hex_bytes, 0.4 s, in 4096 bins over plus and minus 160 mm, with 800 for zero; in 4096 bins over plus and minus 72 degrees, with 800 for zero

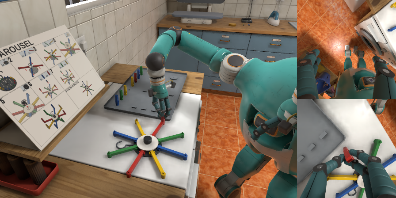R 53 533 717, 12 99 -9, 53 -14 -84, 0, tips 0 -10 145, 12 14 148, -12 0 143. L 326 383 354, 0 100 0, -51 0 86, 126, tips 0 75 145, 12 -74 147, -12 -74 147. Base. Camera 589, 0 54 84, 100 1 0

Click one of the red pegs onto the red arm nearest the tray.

800800800800800800CFB80078780D8008567FA8008C9829800800800800800800000800800800800800800800800800800800800
